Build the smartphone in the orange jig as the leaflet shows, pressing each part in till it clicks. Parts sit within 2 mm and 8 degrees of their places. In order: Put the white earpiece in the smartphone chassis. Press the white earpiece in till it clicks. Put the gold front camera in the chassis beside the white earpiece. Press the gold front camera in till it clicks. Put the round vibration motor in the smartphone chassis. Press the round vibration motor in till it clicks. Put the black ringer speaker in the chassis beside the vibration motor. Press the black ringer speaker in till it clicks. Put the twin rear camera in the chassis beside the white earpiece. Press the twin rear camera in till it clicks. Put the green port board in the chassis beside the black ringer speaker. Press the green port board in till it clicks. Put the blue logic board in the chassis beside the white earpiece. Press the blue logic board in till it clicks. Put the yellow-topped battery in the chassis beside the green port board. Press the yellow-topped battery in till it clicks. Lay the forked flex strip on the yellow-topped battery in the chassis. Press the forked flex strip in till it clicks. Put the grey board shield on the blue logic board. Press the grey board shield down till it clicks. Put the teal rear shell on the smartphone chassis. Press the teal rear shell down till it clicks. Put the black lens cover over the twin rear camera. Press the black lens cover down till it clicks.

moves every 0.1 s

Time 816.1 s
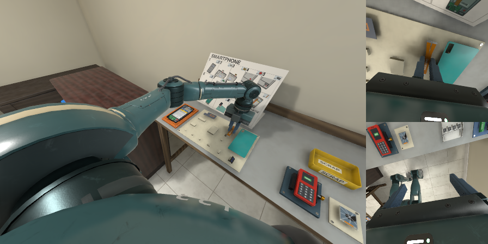C544 R612561227500600499574500433110e614537159 L559618352494600496575502434014e488559341

L489488506
L476491513500500499500
L465493519501501499500e465493512
L457495523501501499500
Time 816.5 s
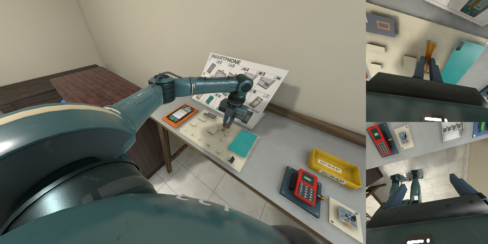C544 R612561227500600499575500433110e614537159 L550613357495600496575501434014e478557344

L453495525
L450497526500500499500
L450498526501500499500
L450499527501500499500
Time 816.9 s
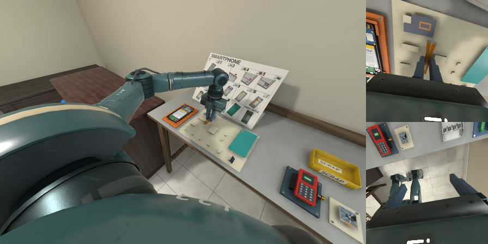C544 R612561227500600499575500433110e614537159 L530611368497600498575501434014e459556347

L451501526501500499500e459495498
L450502527501500499500
L451503526501501499500
L451505527501501499500
